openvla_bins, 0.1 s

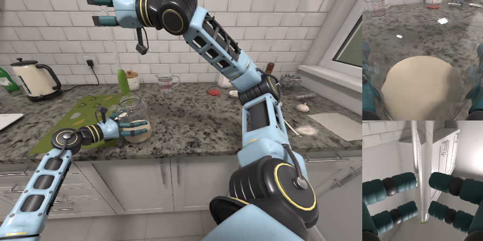R -208 -283 339, -92 -24 31, -40 55 -73, 9, tips 19 -12 109, 19 13 109, -19 13 108, -19 -12 109. L -198 -1 543, 61 -30 74, 79 38 -49, 112, tips 18 71 128, 19 -69 129, -19 -67 130, -19 69 130. Camera 1327, 0 -79 -61

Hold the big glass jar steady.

128 129 128 128 128 128 0 128 128 128 128 128 128 128 128 128 128 128 128 128 128 128 128 128 128 250 128 128 128 128 128 128 128 128 128 128 128 128
